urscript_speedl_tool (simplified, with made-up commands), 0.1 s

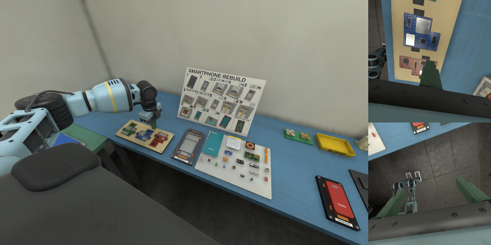R 458 238 -45, 0 100 0, 88 0 -48, 110. L -157 491 495, 0 100 0, 45 0 89, 0. Base. Head 29 43. Camera 1380, 0 68 73, 100 0 0

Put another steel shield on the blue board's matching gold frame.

right: speedl(in_tool([0.000, 0.000, 0.000, 0.00, 0.00, 0.00]), a=5)
right: rq_move(0)
left: speedl(in_tool([0.000, 0.000, 0.000, 0.00, 0.00, 0.00]), a=5)
left: rq_move(254)
set_base([0.023, -0.106, -0.10])
set_head([0.00, 0.00])
